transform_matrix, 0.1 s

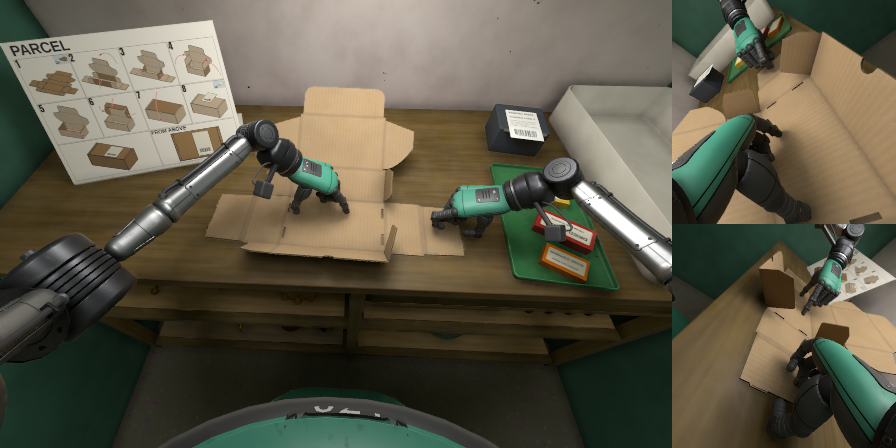R 481 -224 0, 3 15 -99, 14 98 15, 25, tips 17 18 106, 17 74 107, 6 44 74, -9 40 66, -21 39 59. L 517 60 14, 2 -1 -100, -6 100 -1, 69, tips 16 11 122, 15 -101 125, 6 -44 75, -10 -40 66, -21 -39 60. Base. Head 3 50. Camera 103 4 541, 58 4 -81, 6 -100 0
right matrix: -0.990 0.139 0.030 0.481 0.142 0.979 0.149 -0.224 -0.008 0.152 -0.988 0.000; gripper: 0.025; thumb: 0.017 0.018 0.106; index: 0.017 0.074 0.107; middle: 0.006 0.044 0.074; ring: -0.009 0.040 0.066; little: -0.021 0.039 0.059
left matrix: -0.998 -0.063 0.021 0.517 -0.063 0.998 -0.010 0.060 -0.021 -0.011 -1.000 0.014; gripper: 0.069; thumb: 0.016 0.011 0.122; index: 0.015 -0.101 0.125; middle: 0.006 -0.044 0.075; ring: -0.010 -0.040 0.066; little: -0.021 -0.039 0.060
base: 0.000 0.000 0.000
head: 0.056 0.879

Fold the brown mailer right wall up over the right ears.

right matrix: -0.990 0.138 0.024 0.483 0.140 0.977 0.158 -0.215 -0.002 0.160 -0.987 -0.007; gripper: 0.027; thumb: 0.017 0.016 0.108; index: 0.016 0.074 0.108; middle: 0.006 0.044 0.075
left matrix: -0.997 -0.070 0.012 0.516 -0.070 0.998 0.005 0.063 -0.012 0.004 -1.000 0.002; gripper: 0.054; thumb: 0.019 0.009 0.123; index: 0.016 -0.091 0.127; ring: -0.010 -0.040 0.067
